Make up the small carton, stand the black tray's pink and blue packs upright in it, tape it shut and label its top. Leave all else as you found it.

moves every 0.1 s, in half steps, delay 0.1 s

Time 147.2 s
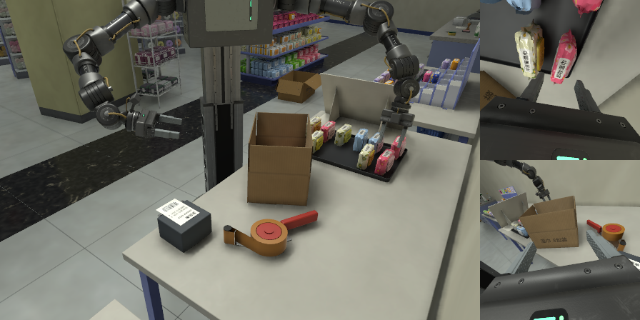C529 R450610499597521507507500400098e361562552 L644646541482595475581500441060e633539603

L498564497
L496574498
L501556497500500500495
L500534500
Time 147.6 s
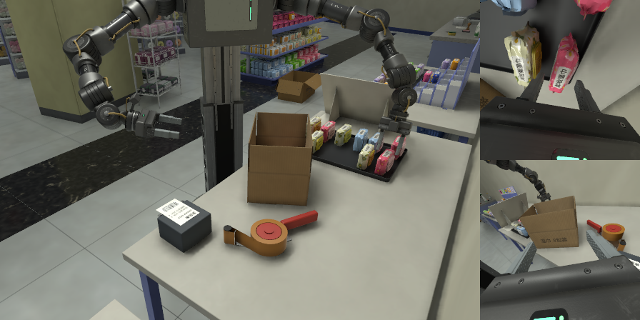C529 R450610500597521507507500400098e361562552 L644657541482595475581500441060e628549598

L501514502497500499477
hold
L501500502500500500500
hold
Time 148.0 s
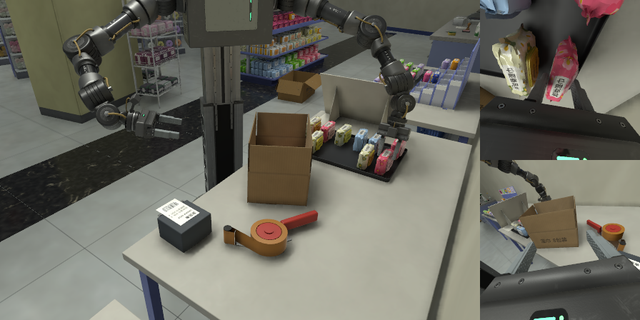C529 R449610500598521507507500400098e361562552 L644660541482595474581500441045e628551598

hold
L499500498500500500490
hold
L500492500
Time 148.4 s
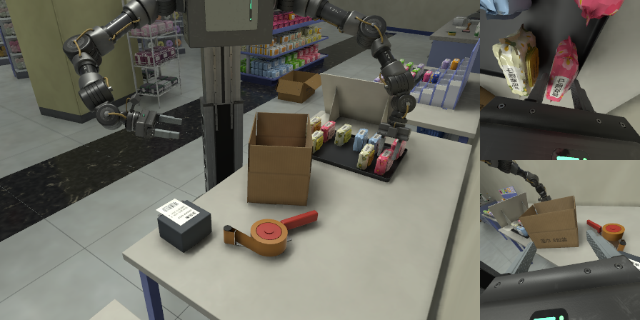C529 R450610499597521507507500400098e361562552 L644660541481595475581501441045e627551598

L500480500
L502446499
L497414499
L490384492
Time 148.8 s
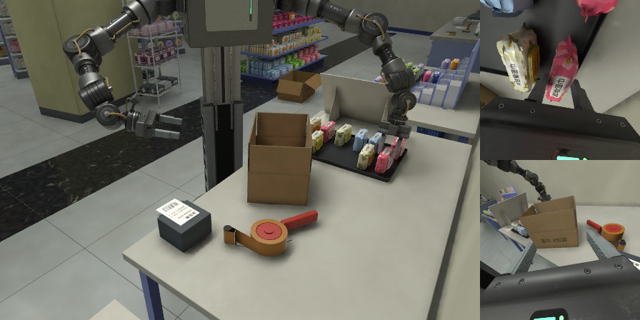C529 R450610499597521507507500400098e361562552 L644656540482595475581500441045e629547599

L476378480500498500500
L457382461500496500500
L442394444500492500500
L428406432501488502500
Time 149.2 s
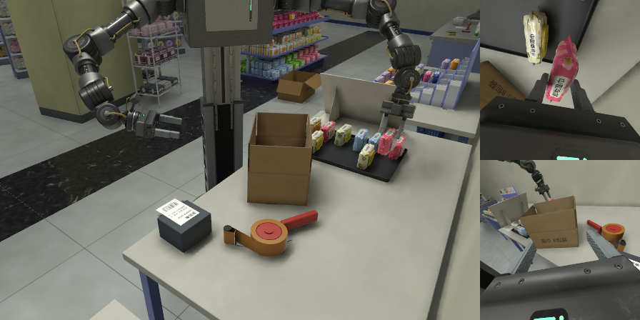C529 R450610500598521507507500400098e361562552 L638631535483595474582500443045e635528603

L418418428501484502500
L411428428500484500500e476462454
L406434431500484500500e470462448
L400440437500484500500
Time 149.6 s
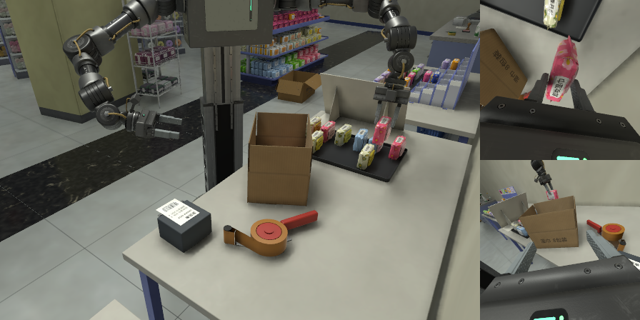C529 R450610499597521507507500400098e361562552 L624617523485595473587500451045e632522597

L394444443500484500500
L387448450498484501500
L382452460498484501500
L380454473500484500500
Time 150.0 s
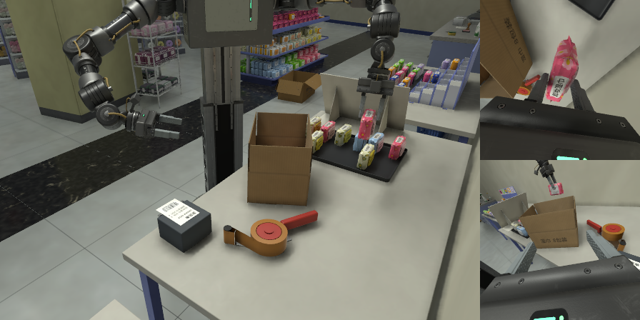C529 R450610499597521507507500400098e361562552 L604606511488595472592500461045e625516586

L376456482500484500500
L376462494501484502500e447474448
L373464500501484502500
L372466506500484500500
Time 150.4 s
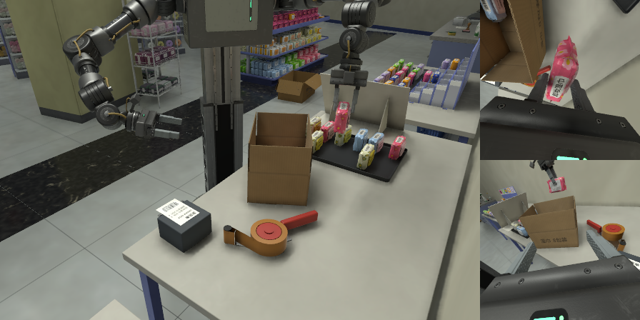C529 R450610499597521507507500400098e361562552 L579597507491595470596500472045e616512576

L370470510500484500500
L371476511500484500500
L370486510500486500500
L374510502e405502445
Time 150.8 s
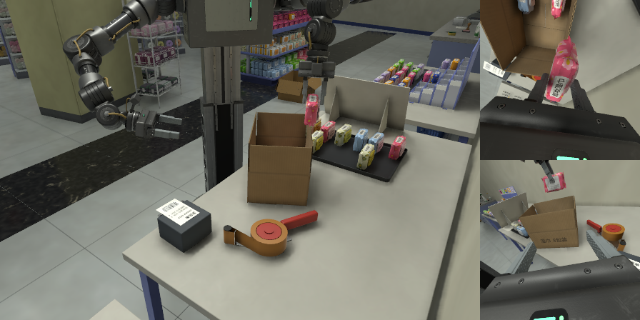C529 R450610500597521507507500400098e361562552 L554592508495595470598500483045e602508565

L387530496e410516452
L430534496e442522470
L474522500e479516489
L500508500e499508498
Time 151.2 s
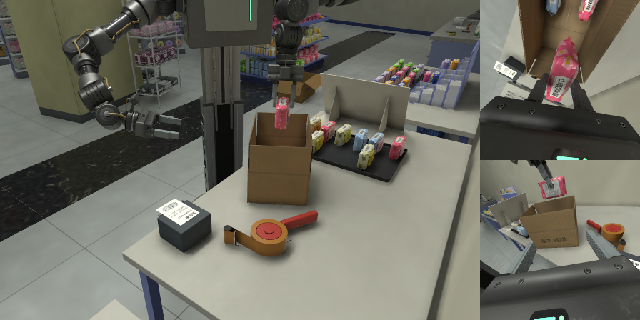C529 R449610499598521507507500400098e361562552 L532596508496595470599499486045e585510556

Le503504501
hold
hold
hold
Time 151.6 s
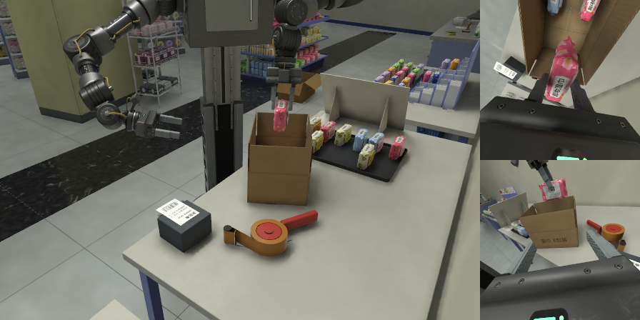C529 R450610500597521507507500400098e361562552 L532597508496595469599500486045e585511556

hold
L507538500499500494500
L513578499497500488500
L513602499497500483500
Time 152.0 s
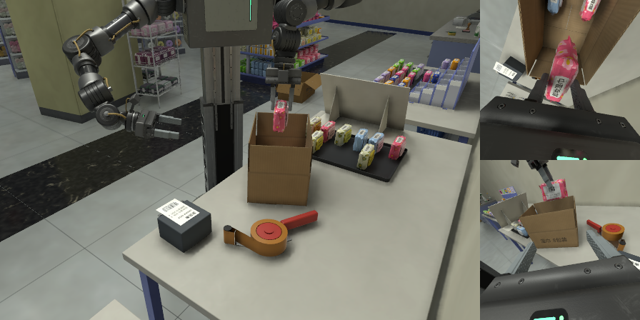C529 R449610499598521507507500400098e361562552 L532599507497595469599498486045e584513555

L511600495497500480500e455556483
L512600497497498480500
L514598496496500482500
L521596492
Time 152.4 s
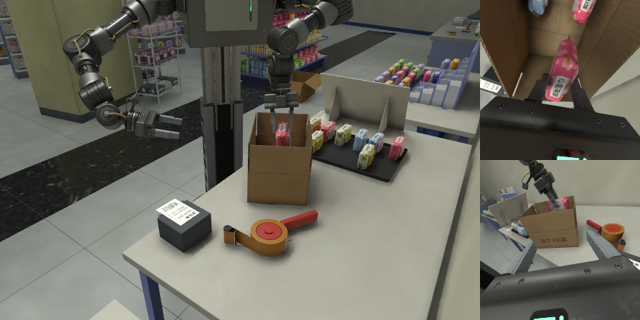C529 R449610499598521507507500400098e361562552 L535622506510594468598485487045e574528552

L524596485
L529596482
L529596482500500500500
L526596489
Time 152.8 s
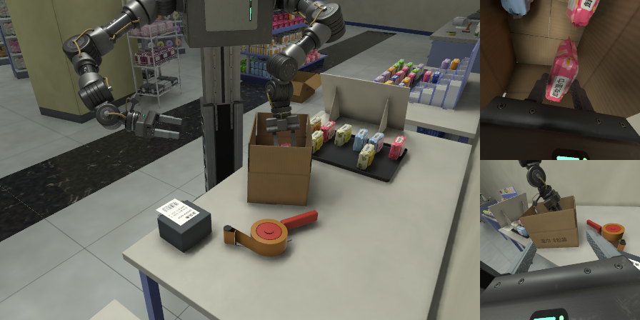C529 R450610500597521507507500400098e361562552 L539639504513593467597481486045e573539553

L520590495
L512568500
L504540500
L501516502
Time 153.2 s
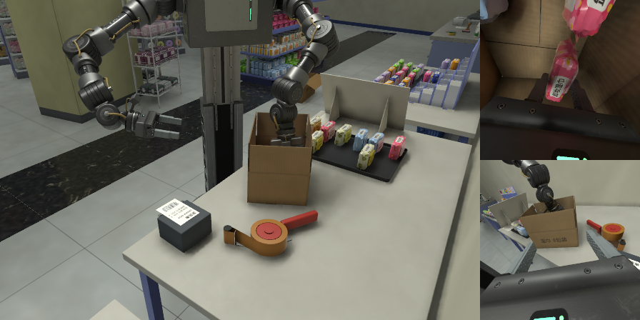C529 R449610499597521507507500400098e361562552 L543657502514593467597481486045e570552556

L500506500500500500510
L500502500500500500508
hold
hold
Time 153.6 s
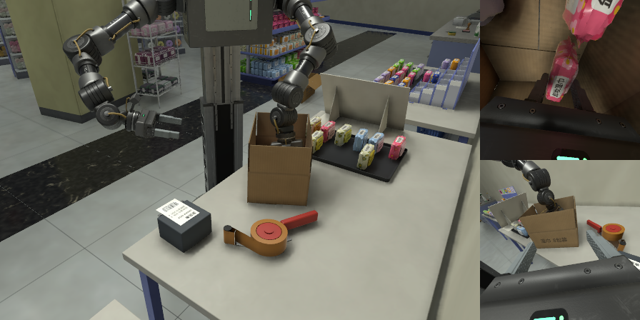C529 R449610500598521507507500400098e361562552 L543659502514593467597481486046e569553556

hold
hold
hold
hold
L496474500
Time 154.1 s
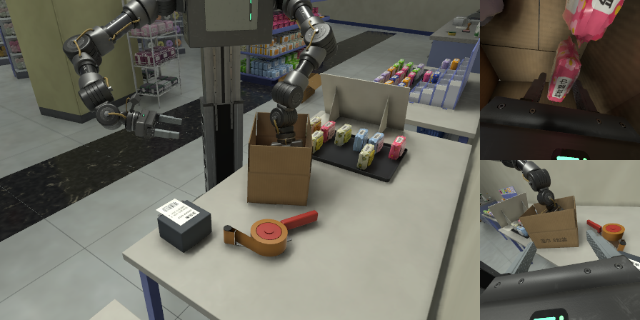C529 R449610500598521507507500400098e361562552 L543659502514593467597481486053e569553556

L489444502e508456486
L481416507
L477408516
L474402518
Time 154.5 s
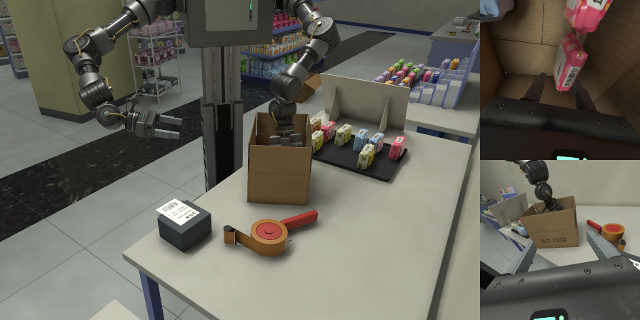C529 R450610499598521507507500400098e361562552 L541650503513593467597481486053e571546554

L474400516
L477400516501498502500
L483400515502498503500
L487396513501500506500e522422498
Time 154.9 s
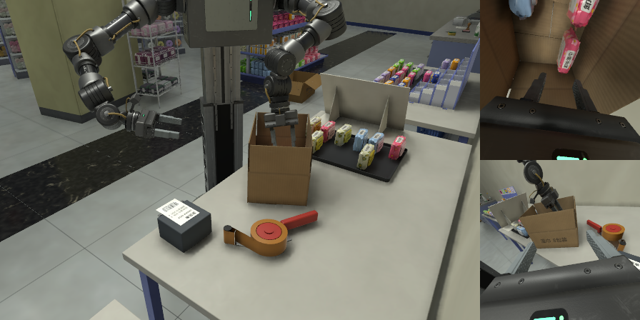C529 R449610500598521507507500400098e361562552 L536631506513593466597481487053e573533552

L496398512502500508507
L524404520
L559416532
L592446542503504501500
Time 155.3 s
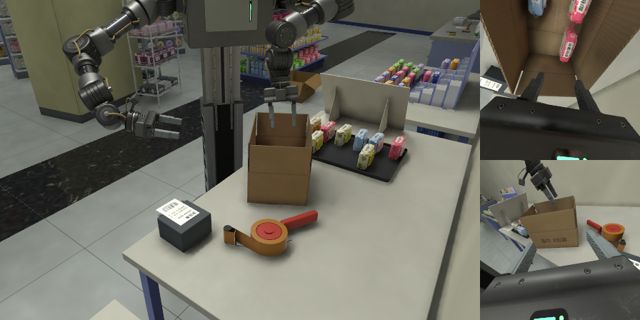C529 R449610499598521507507500400098e361562552 L537608510509594467598486487060e584515555

L613478550506506501500
L622504554508510502500
L622516557510512501500e610498573
L617522557512514500500
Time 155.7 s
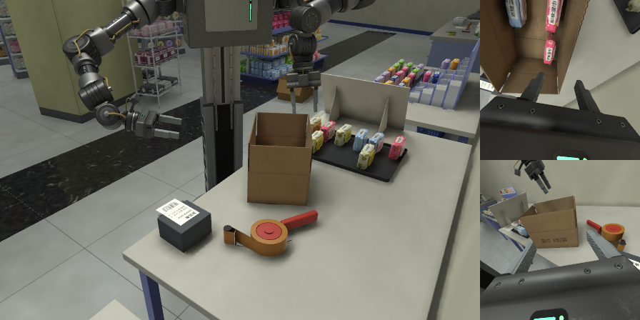C529 R449610500598521507507500400098e361562552 L556603518507595469598487482060e601513564

L616526555512514500500
L616530555512514500500
L616534555512514500500
L616536555512514500500
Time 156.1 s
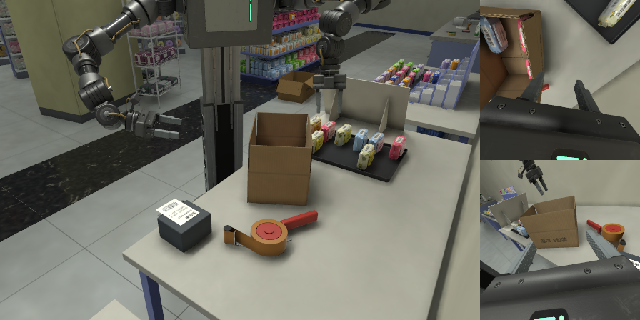C529 R449610499598521507507500400098e360562552 L580609530505597476595489472060e620515580

L616536555512514500500
L616538555510514501500e550514577
L615538554510514501500e539510572
L613540555510514501500e533512562
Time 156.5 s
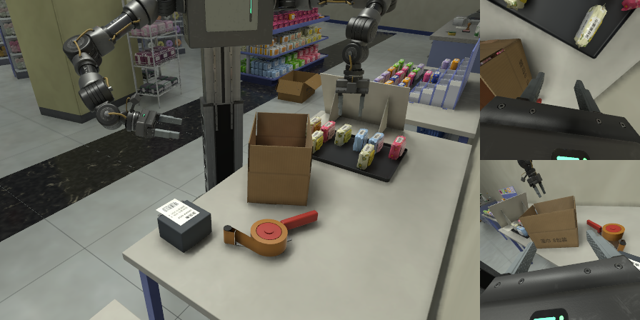C529 R450610499597521507507500400098e361562552 L603616541502599484592492462060e632519597

L613540555511514498500
L615538554511516498500
L616546555512516500500e516530542
L615544554512514500500e512534535
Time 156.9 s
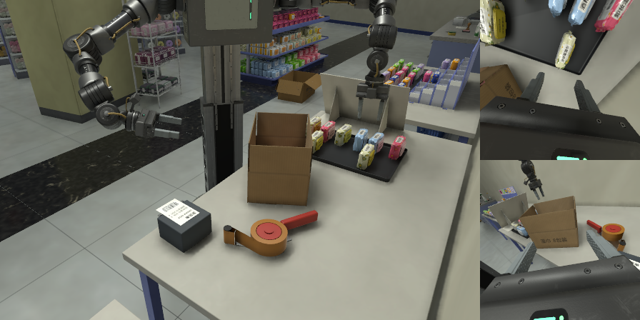C529 R450610500597521507507500400098e361561552 L626624552501600491588495452060e637521608

L612544553509514499500e507526524
L611544551509512499500
L610548552507510500500
L606556547504506500500e494550499
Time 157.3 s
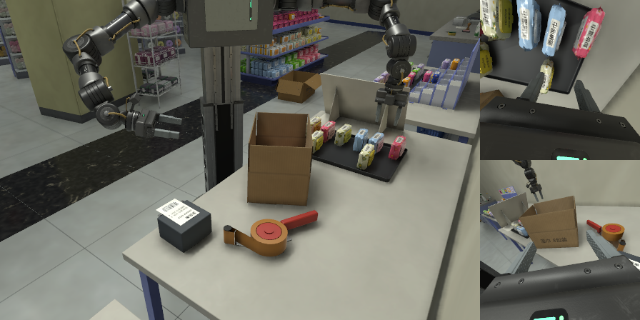C529 R449610499597521507507500400098e361562552 L649633563499600498583499444060e639527613

L598562545
L565548530
L529526513
L506510501
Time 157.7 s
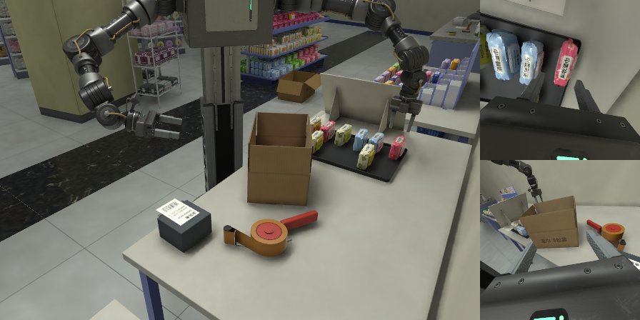C529 R450610500597521507507500400098e361562552 L667644571499600500581501442060e638536612

hold
hold
hold
hold
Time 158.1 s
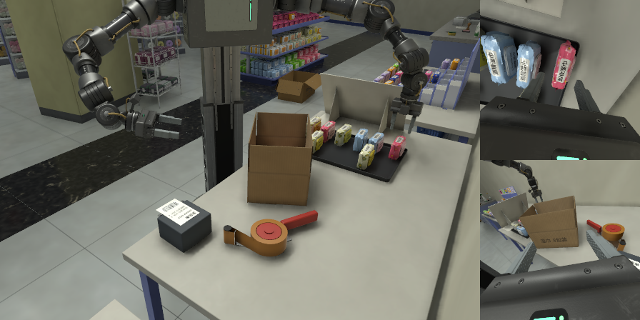C529 R449610500598521507507500400098e361562552 L668645572500600500581500442060e637538611

L503534498
L505564497
L501574497
L501556497499500498496
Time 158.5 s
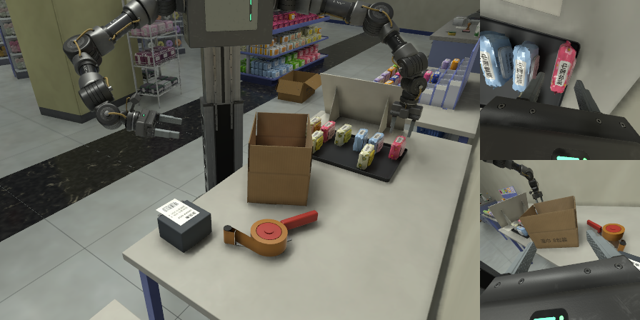C529 R450610500597521507507500400098e361562552 L668652571499600500581500442060e635543608

L500532500
L501514502500500500478
L500504500500500500500
hold
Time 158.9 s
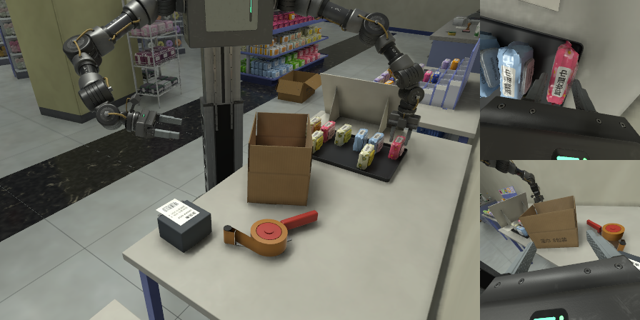C529 R450610499597521507507500400098e361562552 L669659571500600500581500442044e632550605

hold
L500502500500500500492
hold
L500500500
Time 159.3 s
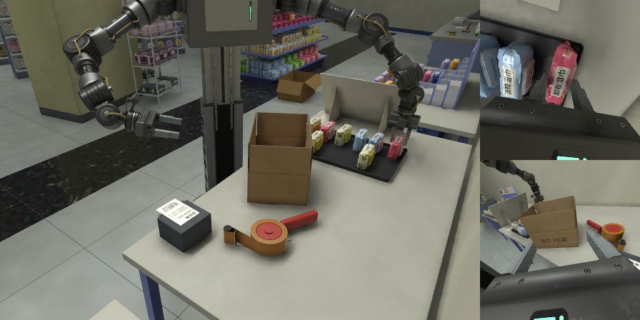C529 R450610500598521507507500400098e361562552 L668659571500600500581500442044e631550605

L500494500
L500480500
L500446500
L497412499
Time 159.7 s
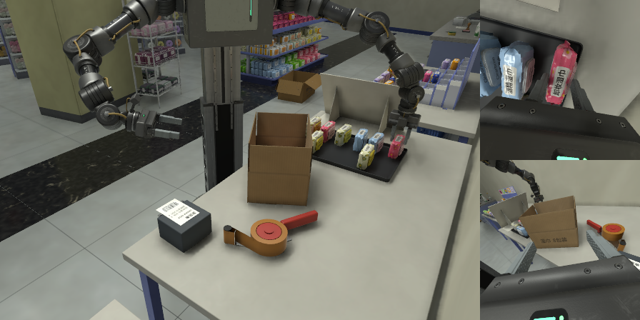C529 R450610499597521507507500400098e361562552 L669657571500600500581500442044e632548606

L485384495
L467376492
L443382483
L423396477
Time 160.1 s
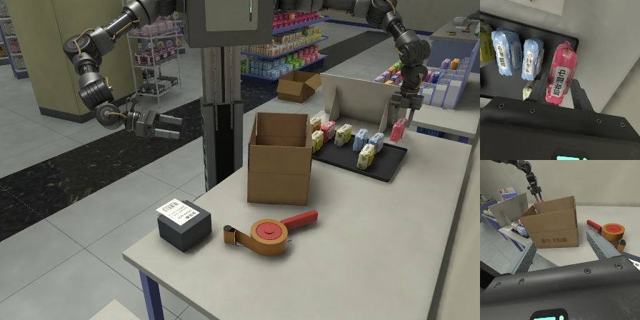C529 R450610500598521507507500400098e361562552 L664635570501600499581499442044e639532614

L405410471
L394420469
L389430468e495464489
L385438465e489468471
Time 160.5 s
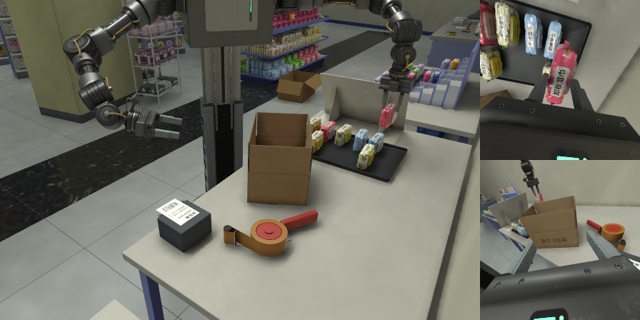C529 R450610500597521507507500400098e361562552 L646618564501600499581499442044e641522619

L382444464501494502500e488470461
L380450466501486502500
L375452461501482502500e479470443
L375458464501480502500e470466432
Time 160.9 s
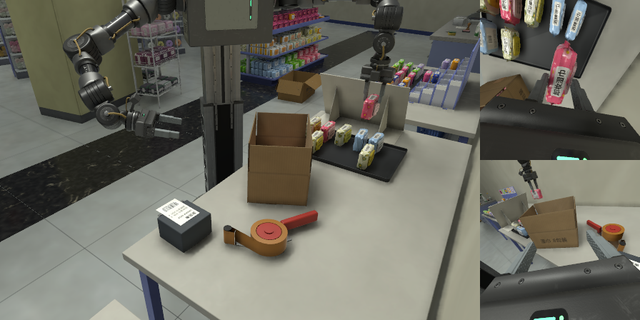C529 R450610500598521507507500400098e361561552 L623607557500600500585500447044e639516613

L376458463500478500500e460460424
L375460464500478500500e454454421
L375464464500478500500e443456415
L374464463501478502500e439462416
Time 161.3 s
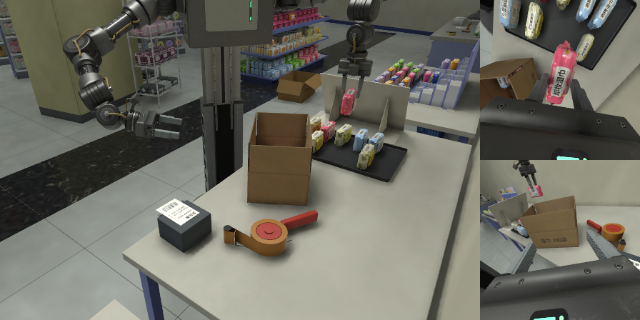C529 R450610499597521507507500400098e361562552 L598599550501600500591499459044e632509598

L375468464501478502500e433470417
L375468464500478500500e421464417
L375472464500478500500e410460419
L374474463500478500500e402468421
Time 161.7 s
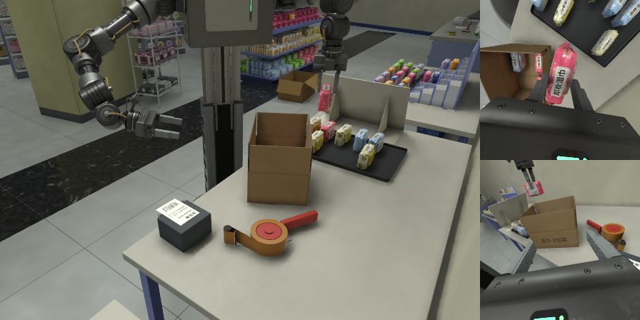C529 R450610499597521507507500400098e361562552 L573593542500600500597500474044e618501581

L374480463498482501500e405482429
L374490463498484501500e400496432
L379512464e399512435
L391532468e403528442
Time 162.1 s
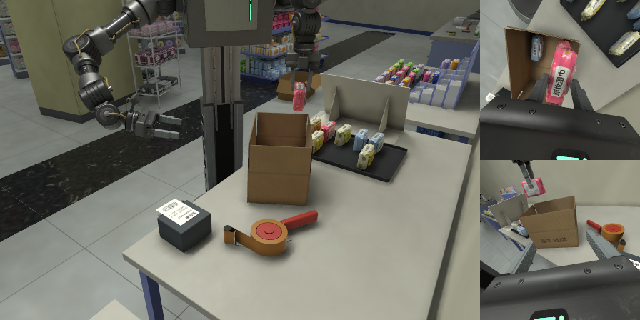C529 R449610500597521507507500400098e361562552 L548590535500600500599500486044e598497566

L432532481e438528463
L472524493e474518485
hold
hold
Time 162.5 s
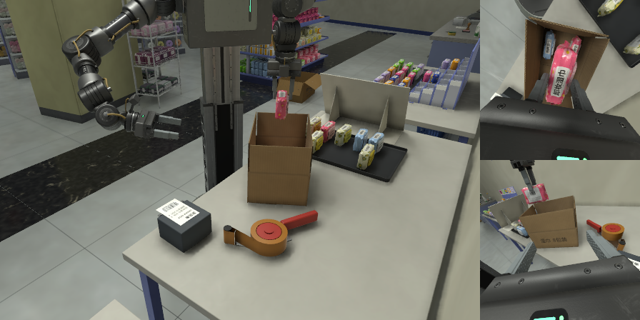C529 R449610499598521507507500400098e361562552 L535596531500600500599500486044e585502557

hold
hold
hold
hold
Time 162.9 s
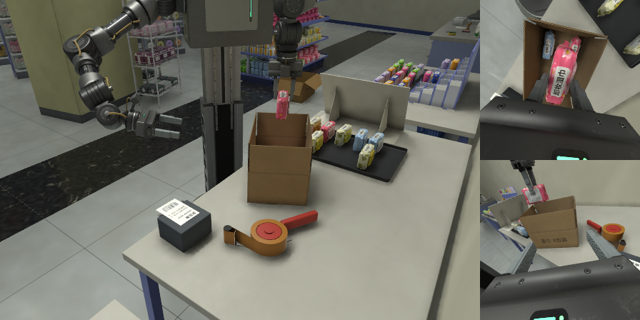C529 R450610500597521507507500400098e361562552 L536596531500600500599500486044e585502558

L501538502
L501578506
L502606508
L501602506
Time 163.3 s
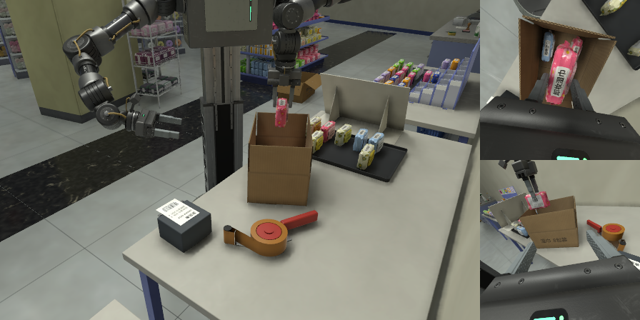C529 R450610500597521507507500400098e361562552 L536608532500600500599500486044e584511556

L501602509
L501600513
L503600520e492570498
L505598523
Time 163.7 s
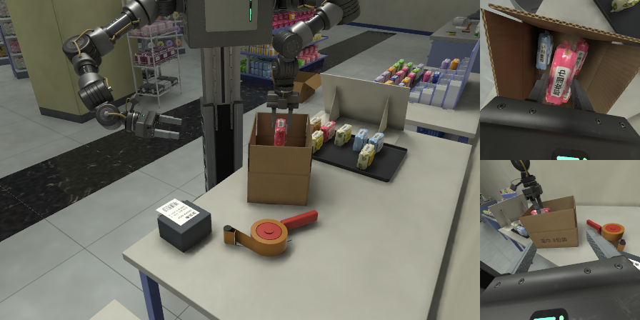C529 R449610499597521507507500400098e361562552 L536629534500600500599500486044e583527555

L503598517
L501596509
L495580503
L487558501
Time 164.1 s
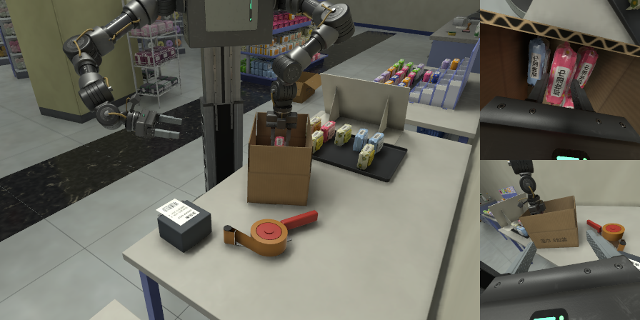C529 R450610499597521507507500400098e361562552 L536647536500600500599500486044e581538555

L476532503500500504500
L470514504502500508500
L469502503501500509500
L472498503
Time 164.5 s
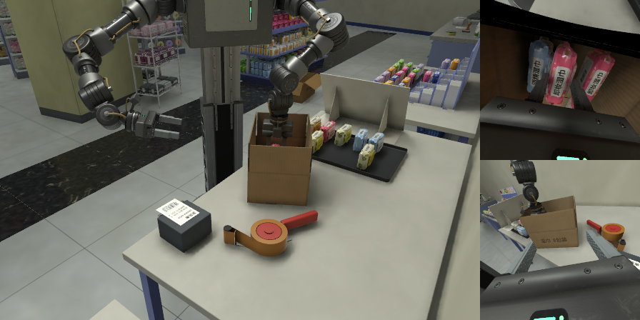C529 R449610500597521507507500400098e361562552 L532653537497600501599503486044e578545556

L483498503499500503500
L497498502
L521498499501500497500
L545498496499500491500
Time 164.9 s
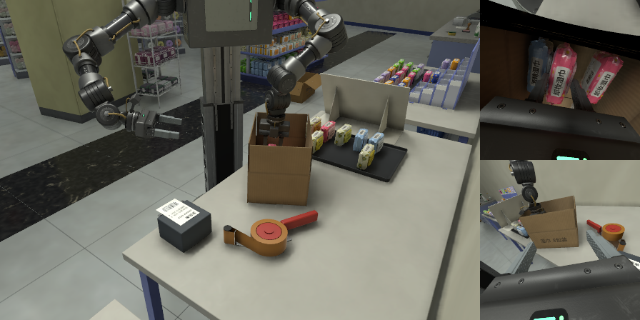C529 R449610499598521507507500400098e361562552 L530653537496600500599504486044e577545556

L561498493498500485500
L560498494498500485500
L551498495499500487500
L536498497498500489500
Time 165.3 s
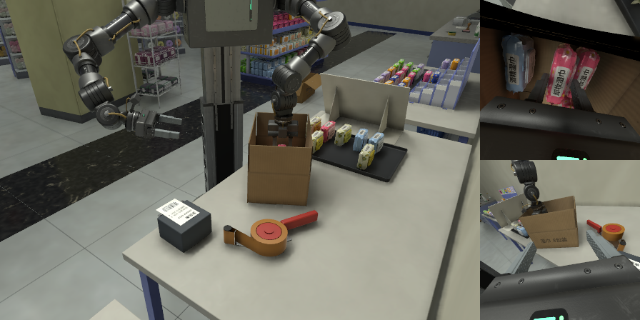C529 R450610499597521507507500400098e361562552 L541653536505600499599495486044e580544556

L520498497
L506500499499500494500
L492506502499500487500e469518496
L482512504496500479500
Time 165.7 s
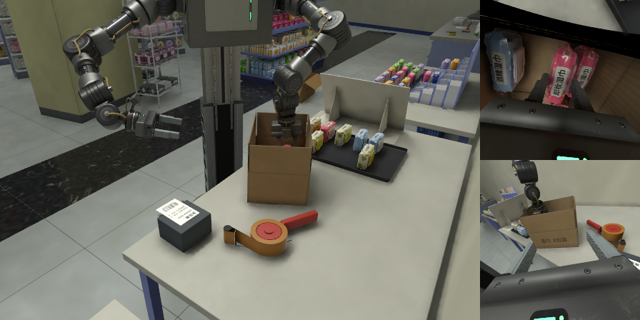C529 R450610500597521507507500400098e361562552 L544653535510600498599490486044e579543556

L480522503497500483500
L487528501
L496520500
L501510502500500500510
